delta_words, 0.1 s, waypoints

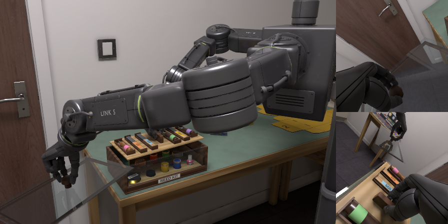R -39 368 904, 0 100 0, -84 0 -55, 6, tips 12 28 104, 18 46 106, 3 47 105, -10 47 101, -23 43 91. L -241 360 613, 0 100 0, 86 0 -52, 19, tips 13 -23 104, 21 -54 105, 4 -55 106, -8 -36 47, -18 -35 43. Base. Camera 500, 0 31 95, 100 0 0

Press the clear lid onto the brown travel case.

R right 2 up 2 near 3 tipaway 0 close 6t501530486i498480490m501496499r500497499l500500501 L right 2 up 2 near 3 tipaway 0 close 15t503469486i497516494m501515493r500500500l500500500 B499500501
